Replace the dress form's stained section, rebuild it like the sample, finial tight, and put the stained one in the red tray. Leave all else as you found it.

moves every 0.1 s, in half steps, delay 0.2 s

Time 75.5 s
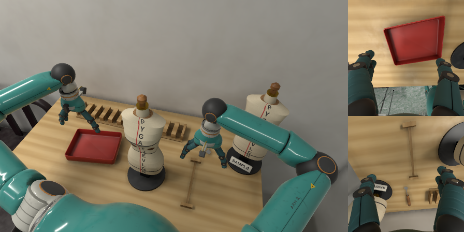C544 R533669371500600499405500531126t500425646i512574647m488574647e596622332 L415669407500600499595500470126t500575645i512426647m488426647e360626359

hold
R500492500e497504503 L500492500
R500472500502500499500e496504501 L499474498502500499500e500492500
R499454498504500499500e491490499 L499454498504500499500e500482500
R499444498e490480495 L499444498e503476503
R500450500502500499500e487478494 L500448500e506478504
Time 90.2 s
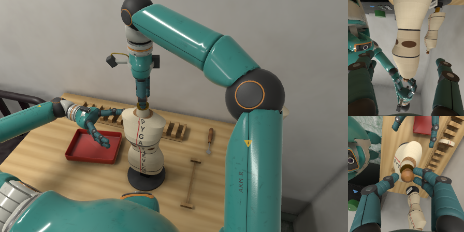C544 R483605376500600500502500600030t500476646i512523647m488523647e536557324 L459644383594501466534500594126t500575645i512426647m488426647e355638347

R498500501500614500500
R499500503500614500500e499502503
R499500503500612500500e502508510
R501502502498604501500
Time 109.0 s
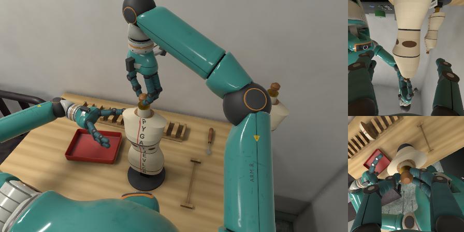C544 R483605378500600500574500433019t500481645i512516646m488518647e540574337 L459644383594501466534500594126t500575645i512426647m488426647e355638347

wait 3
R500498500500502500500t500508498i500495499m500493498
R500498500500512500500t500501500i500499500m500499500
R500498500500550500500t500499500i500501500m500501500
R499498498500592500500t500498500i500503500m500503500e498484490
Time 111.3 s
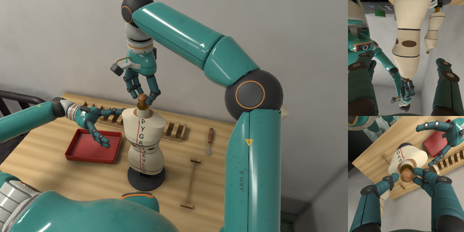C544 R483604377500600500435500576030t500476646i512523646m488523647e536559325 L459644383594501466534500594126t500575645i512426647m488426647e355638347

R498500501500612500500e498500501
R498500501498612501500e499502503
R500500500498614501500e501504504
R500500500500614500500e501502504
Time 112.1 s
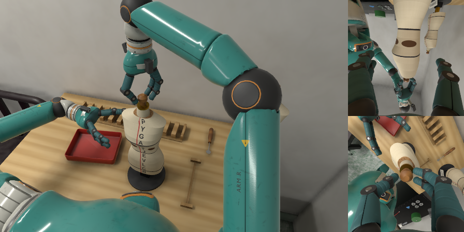C544 R482604377500600500585500553030t500476646i512523646m488523647e534557324 L459644383594501466534500594126t500575645i512426647m488426647e355638347

R500498500500566500500
hold
R500500500
hold
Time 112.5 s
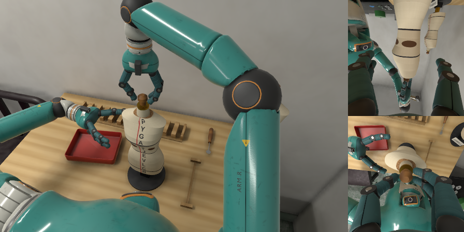C544 R482604377500600500600500494030t500476646i512523646m488523647e535558324 L459644383594501466534500594126t500575645i512426647m488426647e355638347

Rt500505500i500496501m500495500
Rt500506500
Rt500506500i500495500m500494500
R500500500500498500500t500501500i500494500m500494500
R500500500500494500500t500502499i500498499m500499499
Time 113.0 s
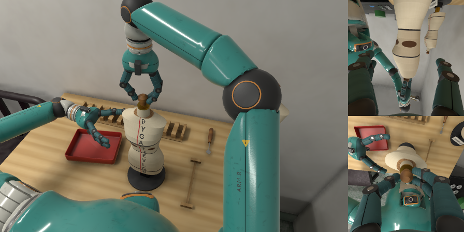C544 R482604377500600500600500495023t500480646i512520647m488520647e534558324 L459644383594501466534500594126t500575645i512426647m488426647e355638347

R500500500500482500500t500507497i500495498m500496498
R500500500500466500500t500513495i500493497m500494497
R500500500500436500500t500516494i500490496m500491496
R502498499502406499500t500514495m500491497
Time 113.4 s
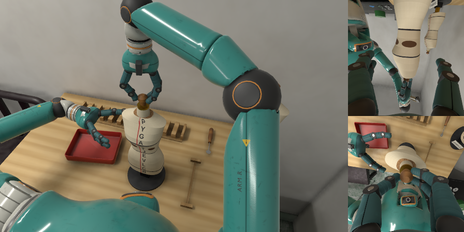C544 R482604377500600500600500505021t500480646i512518647m488518646e535558324 L459644383594501466534500594126t500575645i512426647m488426647e355638347

R502498499502392499500e511514513
R502498499500390500500
R501498497500390500500
R502498499500390500500e509518514
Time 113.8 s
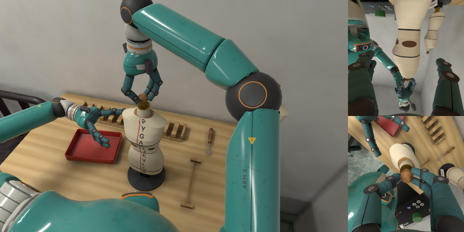C544 R482604377500600500573500568019t500482645i512518647m488518646e537561328 L459644383594501466534500594126t500575645i512426647m488426647e355638347

R502498499500390500500
R502498499500390500500
R502498499500390500500e503512509
R501498502500390500500
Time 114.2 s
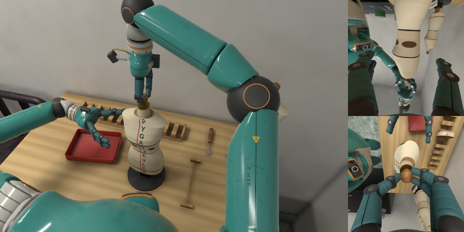C544 R482604376500600500498500600019t500482645i512518647m488518646e539566331 L459644383594501466534500594126t500575645i512426647m488426647e355638347

R501498502500390500500
R501500502502388499500e503514509
R503500501502390499500e503502501
R501498502500390500500e500502500
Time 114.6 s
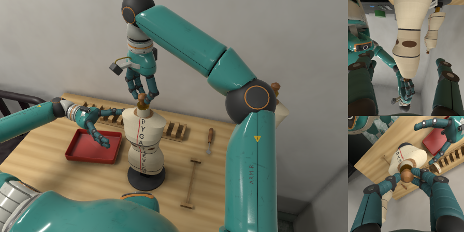C544 R483604377500600500425500566019t500482645i512518646m488518646e540570334 L459644383594501466534500594126t500575645i512426647m488426647e355638347

R500498500500388500500e498500501
R501500502500390500500e497502503
R500498500502390499500e499494496
R501500502502390499500e496498501
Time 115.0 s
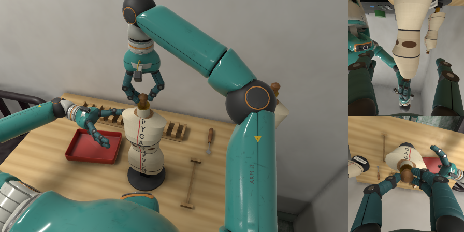C544 R483604377500600500401500488019t500482645i512518646m488518646e540570335 L459644383594501466534500594126t500575645i512426647m488426647e355638347

R498498501500388500500e496498500
R498498501499388498500e494500500
R498498501502390499500e496500501
R498500501502390499500e498500501
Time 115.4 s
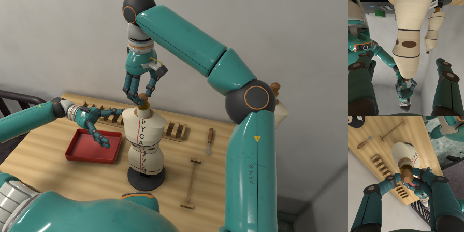C544 R483604377499600499443499418019t500482645i512518646m488518646e540570334 L459644383594501466534500594126t500575645i512426647m488426647e355638347

R500500500500388500500
R499498498500390500500e498508507
R500498500500390500500
R500496500502396499500
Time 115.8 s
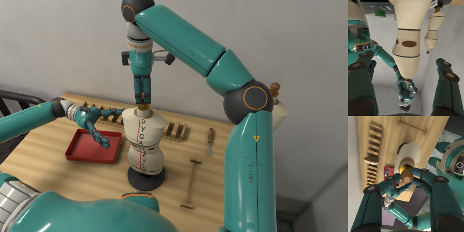C544 R482604377499600499523500403019t500482645i512518646m488518646e539571335 L459644383594501466534500594126t500575645i512426647m488426647e355638347

R499498498502436499500
R500500500500478500500
R500500500
hold
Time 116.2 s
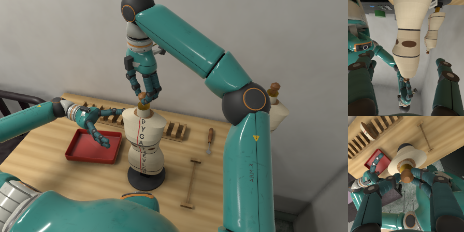C544 R482603377500600500574500433019t500482645i512518646m488518646e539573337 L459644383594501466534500594126t500575645i512426647m488426647e355638347

R500498500
R500492500
R503484497500502500500
R516480481501506504500e529486487
R532484467503512509500e564484483
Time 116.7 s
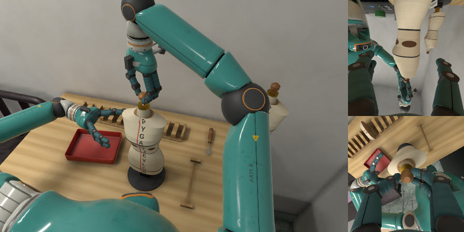C544 R482603377500600500574500433019t500482645i512518646m488518646e538573337 L459644383594501466534500594126t500575645i512426647m488426647e355638347

R553498448506520515500
R567514434503524518500
R574526428499528520500
R574534430495530521500e628530453
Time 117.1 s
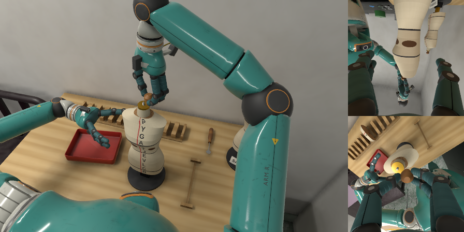C544 R489600370493600503567507426019t500482645i512518646m488518646e552571333 L458644383594500466534500594126t500575645i512426647m488426647e355638347

R574542434488530519500e616532444
R572552441485530518500
R570562448483532517500
R569574455480532514500
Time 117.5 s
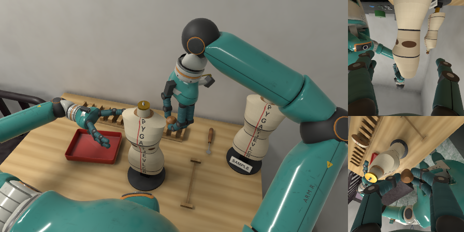C544 R505607355479598503548513413019t500482645i512518646m488518646e580578323 L459644383594501466534500594126t500575645i512426647m488426647e355638347

R565578461480530510500e570546436
R557584470481530505500e558540438
R551590477481530501500e543538450
R547594483482528496500e534536460
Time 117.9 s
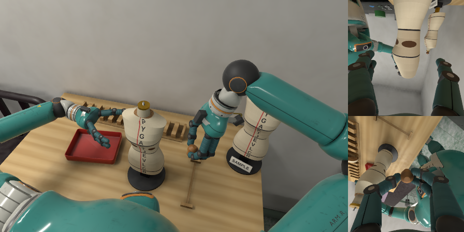C544 R519622345468595497524505403019t500482645i512518646m488518646e599589309 L459644383594501466534500594126t500575645i512426647m488426647e355638347

R543594488485526493500e525532469
R538598492488526490500e518530480
R533600496492526484500e512530493
R530600500497526480500e505526502
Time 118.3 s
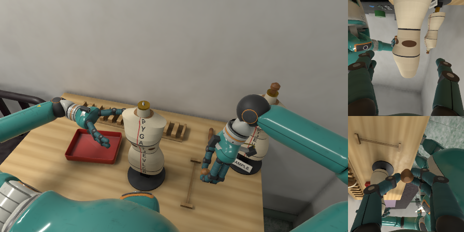C544 R530643340468594491503491400019t500482645i512518646m488518646e607597299 L459644383594501466534500594126t500575645i512426647m488426647e355638347

R527600503502526476500e499524513
R523602504505526473500e496528525
R517598505507524472500e490532538
R513590506509518473500e487534541
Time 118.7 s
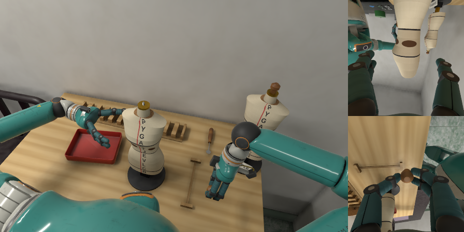C544 R537665340481598493481489402019t500482645i512518646m488518646e609603299 L459644383594501466534500594126t500575645i512426647m488426647e355638347

R508576505508512482500
R505564502505506490500
R502552499
R500540500
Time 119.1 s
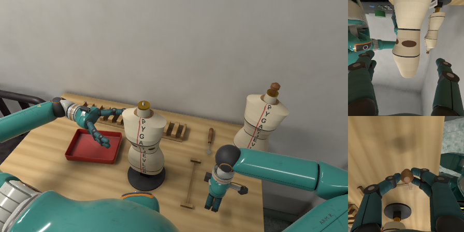C544 R540685341499600500467499406019t500482645i512518646m488518646e607610307 L459644383594501466534500594126t500575645i512426647m488426647e355638347

R500526500
R500516500
hold
hold
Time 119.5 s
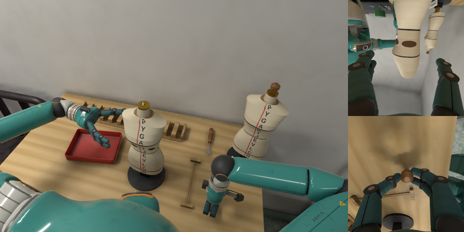C544 R541695341501600500466500406019t500482645i512518646m488518646e606616309 L459644383594501466534500594126t500575645i512426647m488426647e355638347

hold
R500502500
R500506500
R500510500
R501512502
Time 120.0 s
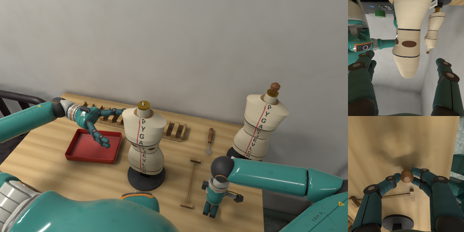C544 R541696341501600500466500406019t500482645i512518646m488518646e606617309 L459644383594501466534500594126t500575645i512426647m488426647e355638347

R501512502
R500512500
R500500500
hold
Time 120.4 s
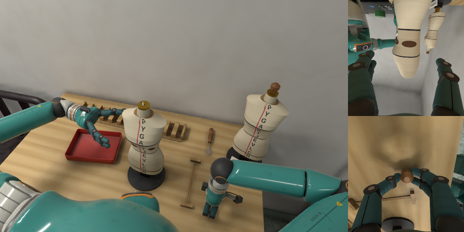C544 R541698341501600500466500406019t500482645i512518646m488518646e606618310 L459644383594501466534500594126t500575645i512426647m488426647e355638347

R500500500
hold
hold
hold
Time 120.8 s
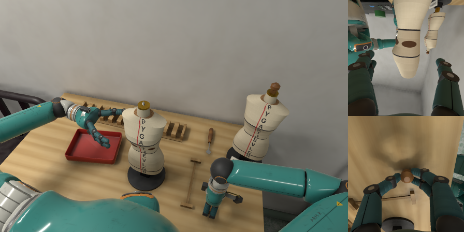C544 R541698341500600500466500406019t500482645i512518646m488518646e606618310 L459644383594501466534500594126t500575645i512426647m488426647e355638347

Rt500509497i500493498m500493498
Rt500503499i500498499m500498499
Rt500499500i500501500m500501500
Rt500498500i500502500m500502500
Rt500497500i500503500m500503500
Rt500495500i500504500m500505500
Rt500487500i500513500m500513500
Rt500486500i500513500m500514500
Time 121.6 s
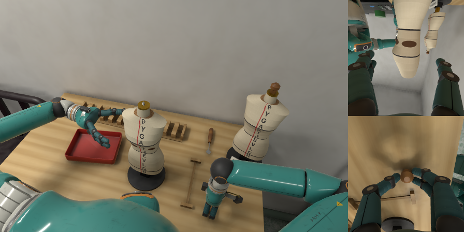C544 R541698341501600500466500406025t500479645i512521646m488521646e606618310 L459644383594501466534500594126t500575645i512426647m488426647e355638347

hold
Ri500505500
Rm500502500
hold
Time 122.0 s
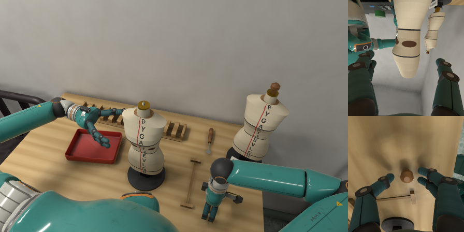C544 R541698341501600500466500406052t500465646i512533647m488534646e606618310 L459644383594501466534500594126t500575645i512426647m488426647e355638347

R500498500
R500492500
R500482500
R499464498
R496446500500500504500
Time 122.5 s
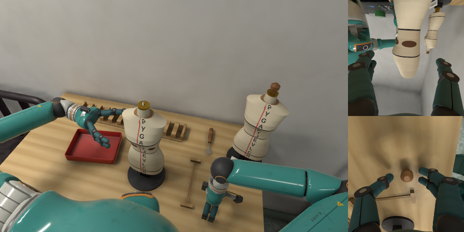C544 R541697341501600500466500406053t500464645i512534647m488535646e606618310 L459644383594501466534500594126t500575645i512426647m488426647e355638347

R488432502498500511500
R478424504494500517500
R469414507493500522500
R459408511492500524500
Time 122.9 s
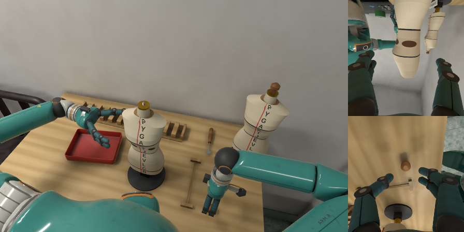C544 R539684341495600499466497406054t500464645i512534647m488535646e607612307 L459644383594501466534500594126t500575645i512426647m488426647e355638347

R458404513492500520500e489462506
R459404517495500515500e482460515
R461406521497500510500e477462524
R464406524498500505500e472464529
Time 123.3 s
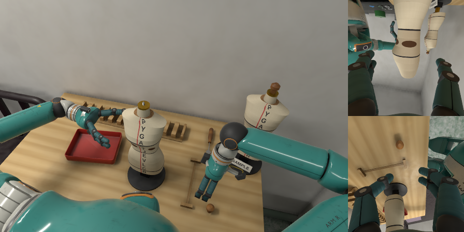C544 R530663344479598494467487406054t500464645i512534647m488535646e606604306 L459644383594501466534500594126t500575645i512426647m488426647e355638347

R463404527e466460534
R462402529e456456538
R461404534499500498500e453456539
R460406536500500496500e444452540
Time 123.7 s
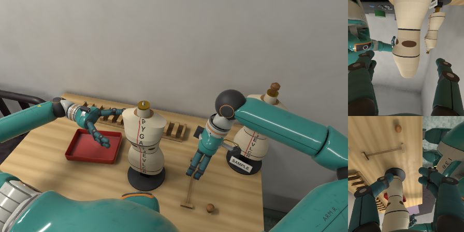C544 R521642349476597493467485407054t500464645i512534647m488535646e600595312 L459644383594501466534500594126t500575645i512426647m488426647e355638347

R457408539502498493500e436452541
R455410540502500493500e427448538
R450416544503500490500
R443424547504500488500
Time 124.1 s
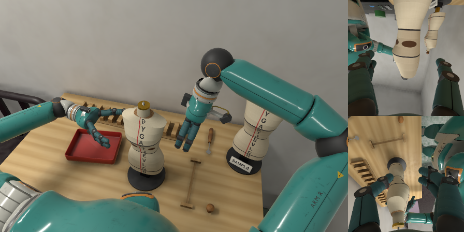C544 R512621358480598493468487406054t500464645i512534647m488535646e587585321 L459644383594501466534500594126t500575645i512426647m488426647e355638347

R433434550505500485500
R423446552505500483500e378456528
R416466550507500485500
R418482543508500486500
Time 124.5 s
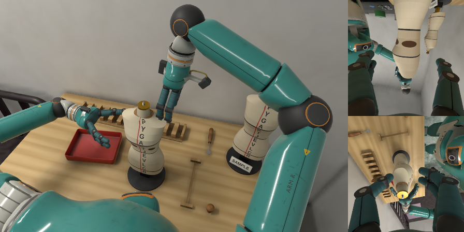C544 R499605368490599495467492406054t500464645i512534647m488535646e566574330 L459644383594501466534500594126t500575645i512426647m488426647e355638347

R438498534505500490500
R461502521504500494500
R482502509
hold
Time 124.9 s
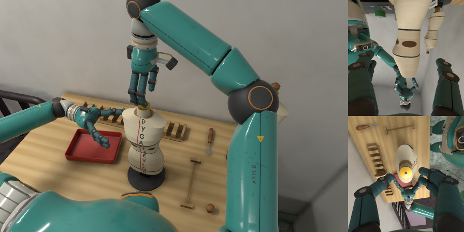C544 R484602377499600498466498406054t500464645i512534647m488535646e541570334 L458644383594500466534500594126t500575645i512426647m488426647e355638347

hold
hold
hold
hold
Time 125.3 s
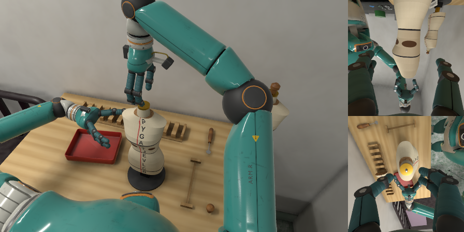C544 R483602377500600500466500406054t500464645i512534647m488535646e538570334 L459644383594501466534500594126t500575645i512426647m488426647e355638347

hold
R500502500
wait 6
R500508500t500502500i500499500m500499500
R499518498t500506499i500495499m500496499
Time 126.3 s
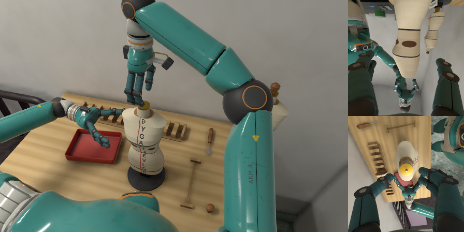C544 R483602377500600500466500406054t500464645i512534647m488535646e538570334 L459644383594501466534500594126t500575645i512426647m488426647e355638347

R499530496t500502500i500498500m500499500e514506503
R499538496t500507499i500495500m500494500e520510503
R501538497t500499501i500500501m500499501e519512506
R500534500t500499500
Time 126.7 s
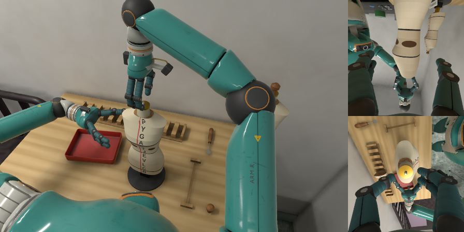C544 R482607377500600500466500406048t500468645i512532646m488533646e540571335 L459644383594501466534500594126t500575645i512426647m488426647e355638347

R499524498
R500516500i500501500m500501500
R500506500
hold
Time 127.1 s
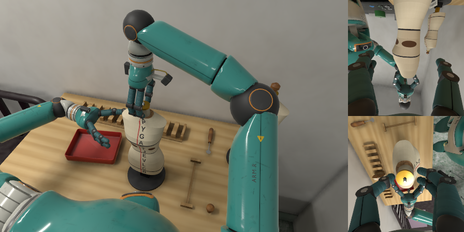C544 R482614376500600500466500406047t500467645i512531647m488531647e543574336 L459644383594501466534500594126t500575645i512426647m488426647e355638347

R500500500
hold
Rt500504501i500495500m500495500
hold
Rt500505500i500494500m500495500
Rt500506500i500494500m500494500
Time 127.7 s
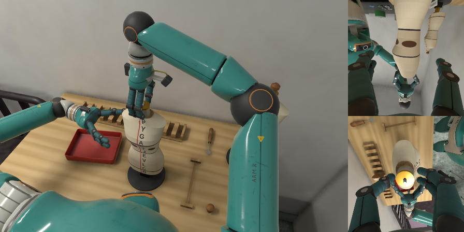C544 R482614376500600500466500406044t500469646i512530647m488530647e544574337 L459644383594501466534500594126t500575645i512426647m488426647e355638347

Rt500506500i500494500m500494500
Rt500506500i500494500m500494500
Rt500506500i500494500m500494500
Rt500502499i500499499m500499499
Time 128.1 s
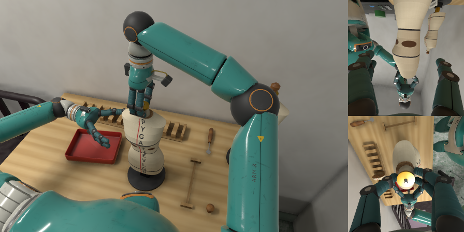C544 R482614376500600500466500406031t500475646i512523647m488524647e544574337 L459644383594501466534500594126t500575645i512426647m488426647e355638347

Rt500505498i500497499m500497499
Rt500508497i500495498m500494498
Rt500510497i500493498m500492498
hold
Ri500493498
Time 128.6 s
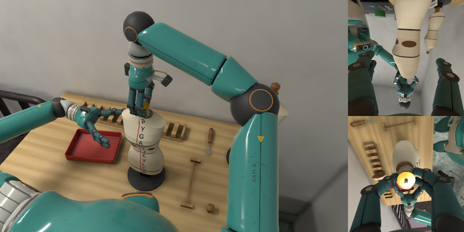C544 R482614376500600500466500406029t500477646i512522647m488523647e544574337 L459644383594501466534500594126t500575645i512426647m488426647e355638347

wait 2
R500492500
R500484500
R499472498
R499462498
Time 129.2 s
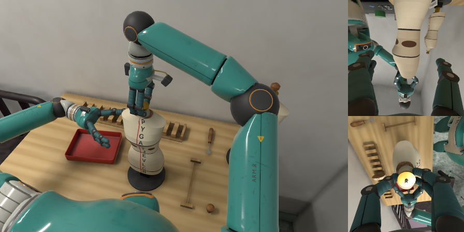C544 R482614376500600500466500406028t500477645i512521647m488523647e543574337 L459644383594501466534500594126t500575645i512426647m488426647e355638347

R500456500
R500460500
R500470500
R500480500
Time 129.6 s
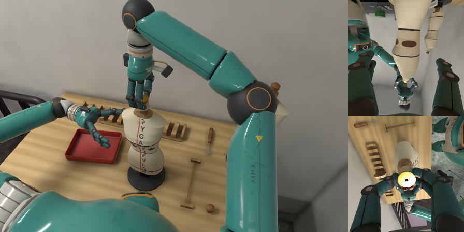C544 R482606376500600500466500406028t500477645i512521647m488523647e541571335 L459644383594501466534500594126t500575645i512426647m488426647e355638347

R500490500
hold
hold
R508498497e507488491 L506500498
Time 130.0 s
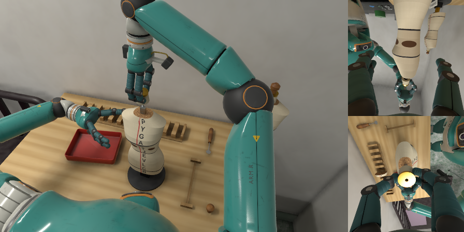C544 R482601376500600500466499406028t500477645i512521647m488523647e538570334 L459644383594501466534500594126t500575645i512426647m488426647e355638347

R519496495e517482487 L513502495
R538500494e538486486 L527502492
R556510496e556498490 L536504489
R572518499e571504489 L542500487500498500500
